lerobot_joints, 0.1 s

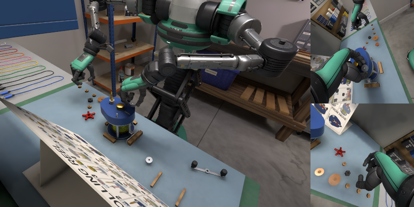R joints 92 67 -109 119 41 -54 71, 483 -234 114, 0 0 -100, 100 -1 0, 18, tips 17 24 106, 17 70 108, 7 43 74, -10 41 66, -21 39 59. L joints 83 45 -89 99 97 -49 -26, 481 54 156, -1 -1 -100, -28 96 -1, 26, tips 16 -26 124, 24 -67 125, 6 -68 126, -10 -41 64, -22 -40 57. Torso joints 292. Base. Camera 857 358 525, -70 -38 -60, -56 82 12
{"right_j1.pos": 92.1, "right_j2.pos": 67.2, "right_j3.pos": -109.4, "right_j4.pos": 118.8, "right_j5.pos": 41.2, "right_j6.pos": -54.2, "right_j7.pos": 71.5, "right_grip.pos": 18, "right_thumb_x.pos": 16.8, "right_thumb_y.pos": 23.8, "right_thumb_z.pos": 106.4, "right_index_x.pos": 16.9, "right_index_y.pos": 69.7, "right_index_z.pos": 107.7, "right_middle_x.pos": 6.5, "right_middle_y.pos": 43.4, "right_middle_z.pos": 74.2, "right_ring_x.pos": -9.7, "right_ring_y.pos": 40.7, "right_ring_z.pos": 66.2, "right_little_x.pos": -21.4, "right_little_y.pos": 39.0, "right_little_z.pos": 59.3, "left_j1.pos": 82.9, "left_j2.pos": 45.4, "left_j3.pos": -89.1, "left_j4.pos": 99.4, "left_j5.pos": 96.9, "left_j6.pos": -49.3, "left_j7.pos": -25.9, "left_grip.pos": 28, "left_thumb_x.pos": 15.6, "left_thumb_y.pos": -26.2, "left_thumb_z.pos": 124.4, "left_index_x.pos": 23.7, "left_index_y.pos": -67.2, "left_index_z.pos": 125.2, "left_middle_x.pos": 6.3, "left_middle_y.pos": -68.1, "left_middle_z.pos": 125.7, "left_ring_x.pos": -9.9, "left_ring_y.pos": -40.6, "left_ring_z.pos": 64.1, "left_little_x.pos": -21.9, "left_little_y.pos": -39.9, "left_little_z.pos": 56.5, "t1.pos": 291.6, "forward.pos": 0.0, "left.pos": 0.0, "turn_left.pos": 0.0}

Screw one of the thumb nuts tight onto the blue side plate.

{"right_j1.pos": 92.0, "right_j2.pos": 67.2, "right_j3.pos": -109.4, "right_j4.pos": 118.8, "right_j5.pos": 41.2, "right_j6.pos": -54.2, "right_j7.pos": 71.5, "right_grip.pos": 19, "right_thumb_x.pos": 17.0, "right_thumb_y.pos": 23.4, "right_thumb_z.pos": 106.4, "right_index_x.pos": 16.9, "right_index_y.pos": 69.8, "right_index_z.pos": 107.6, "right_middle_x.pos": 6.6, "right_middle_y.pos": 43.5, "right_middle_z.pos": 73.4, "right_ring_x.pos": -9.8, "right_ring_y.pos": 40.7, "right_ring_z.pos": 66.4, "right_little_x.pos": -21.6, "right_little_y.pos": 39.3, "right_little_z.pos": 58.6, "left_j1.pos": 85.3, "left_j2.pos": 48.1, "left_j3.pos": -93.2, "left_j4.pos": 108.6, "left_j5.pos": 74.0, "left_j6.pos": -45.2, "left_j7.pos": 11.4, "left_grip.pos": 27, "left_thumb_x.pos": 15.4, "left_thumb_y.pos": -26.0, "left_thumb_z.pos": 124.4, "left_index_x.pos": 23.7, "left_index_y.pos": -66.7, "left_index_z.pos": 125.1, "left_middle_x.pos": 6.2, "left_middle_y.pos": -67.6, "left_middle_z.pos": 125.7, "left_ring_x.pos": -9.9, "left_ring_y.pos": -40.6, "left_ring_z.pos": 66.1, "left_little_x.pos": -21.5, "left_little_y.pos": -39.7, "left_little_z.pos": 58.0, "t1.pos": 291.6, "forward.pos": 0.0, "left.pos": 0.0, "turn_left.pos": 0.0}
